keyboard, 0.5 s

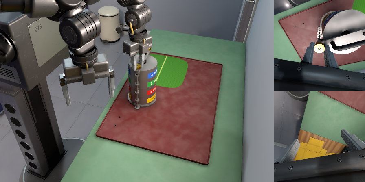R -128 506 577, 0 100 0, 96 0 29, 110. L 7 624 901, 0 100 0, 75 0 66, 25. Base. Camera 867, 0 64 77, 100 -1 0

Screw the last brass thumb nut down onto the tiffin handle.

L> e64 x25
